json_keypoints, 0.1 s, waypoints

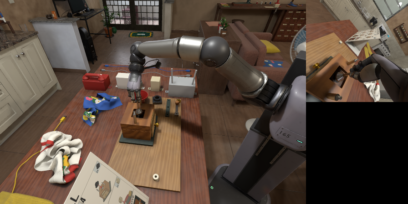R 382 -528 1065, 0 0 -100, 86 52 0, 0, tips 13 32 105, 20 41 105, 5 45 106, -9 36 48. Base. Camera 713 -104 1501, -54 -54 -65, -70 72 -1
{"arm": {"points": [381.6, -527.1, 1184.8, 373.6, -532.8, 1064.8, 390.7, -522.5, 1064.8], "thumb": [13.1, 32.5, 104.8], "index": [20.1, 41.3, 105.3], "middle": [5.2, 45.5, 105.9], "ring": [-8.6, 35.9, 47.9]}, "base": [0.0, 0.0, 0.000]}

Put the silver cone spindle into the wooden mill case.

{"arm": {"points": [380.2, -527.1, 1170.6, 375.0, -532.7, 1050.5, 392.2, -522.3, 1050.9], "thumb": [10.0, 39.5, 101.8], "index": [19.0, 40.2, 104.4], "middle": [4.8, 39.4, 102.8], "ring": [-8.6, 35.9, 47.8]}, "base": [-0.6, -0.2, 0.000]}
